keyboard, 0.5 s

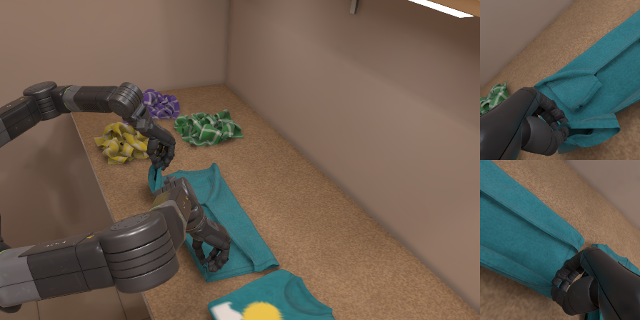R -32 797 841, -14 99 -6, 92 15 36, 0, tips 16 42 123, 21 57 125, 4 56 125, -12 52 122, -27 53 109. L -187 737 1156, -12 99 -6, -90 -13 -41, 0, tips 16 -43 122, 21 -57 125, 4 -54 124, -12 -51 122, -28 -53 110. Base. Camera 844, 3 52 85, 100 -6 0

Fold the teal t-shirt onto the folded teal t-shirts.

R> d18 f3 w7 k2 j6 L> d65 f6 w26 k3 e3 j8
